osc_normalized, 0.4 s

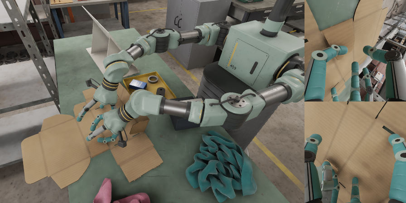R 759 -125 894, 44 3 -90, -90 -7 -44, 142, tips 0 -81 147, 70 41 147, -70 41 146. L 802 -34 907, 72 -26 -64, 66 52 54, 39, tips 0 28 146, 23 -14 146, -24 -14 147. Base. Camera 809 388 1460, -36 -61 -71, -87 49 3

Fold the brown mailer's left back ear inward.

[0.000, -0.002, 0.000, 0.000, 0.000, 0.000, -1.00, 0.000, 0.000, 0.000, 0.000, 0.000, 0.000, 0.000, 0.000, 0.000, -0.005, 0.082, 0.184, 0.000, 0.000, 0.000, 0.45, 0.000, 0.000, 0.000, -0.006, 0.000, 0.004, 0.000, 0.000, 0.000, 0.000, 0.000, 0.000]
